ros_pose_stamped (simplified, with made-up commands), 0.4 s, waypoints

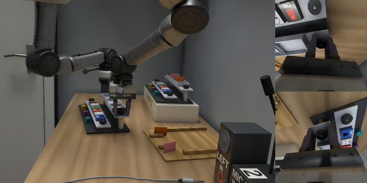R 271 43 81, 0 0 -100, -98 20 0, 35. L 288 370 83, 0 0 -100, 41 91 0, 24. Camera -14 -864 362, 35 91 -21, 94 -34 6
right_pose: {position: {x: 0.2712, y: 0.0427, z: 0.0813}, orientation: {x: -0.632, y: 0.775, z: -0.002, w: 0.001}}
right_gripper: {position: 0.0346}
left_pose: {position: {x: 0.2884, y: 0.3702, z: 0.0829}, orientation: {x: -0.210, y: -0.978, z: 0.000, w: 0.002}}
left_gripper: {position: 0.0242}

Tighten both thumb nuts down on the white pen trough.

right_pose: {position: {x: 0.2708, y: 0.0427, z: 0.0816}, orientation: {x: -0.700, y: 0.714, z: -0.002, w: 0.002}}
right_gripper: {position: 0.0000}
left_pose: {position: {x: 0.2882, y: 0.3702, z: 0.0828}, orientation: {x: -0.211, y: -0.977, z: 0.002, w: 0.002}}
left_gripper: {position: 0.0002}
